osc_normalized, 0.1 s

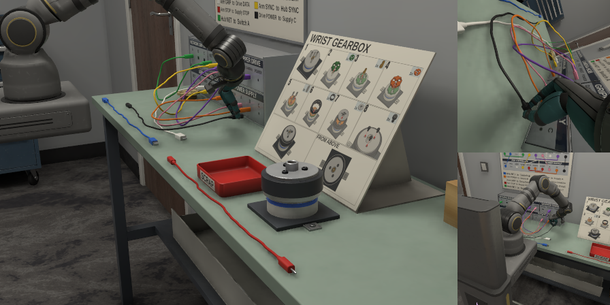R 552 -71 843, 34 0 -94, 2 100 1, 2, tips 12 27 104, 14 45 105, 6 38 53. Base. Camera -45 -1522 1224, 35 89 -30, 93 -38 -4

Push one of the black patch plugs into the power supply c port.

[0.019, 0.000, -0.001, 0.000, 0.000, 0.000, 1.00, 0.000, 0.000, 0.000, 0.000, 0.000, 0.000, 0.000, 0.000, 0.000, 0.000, 0.000, 0.000]
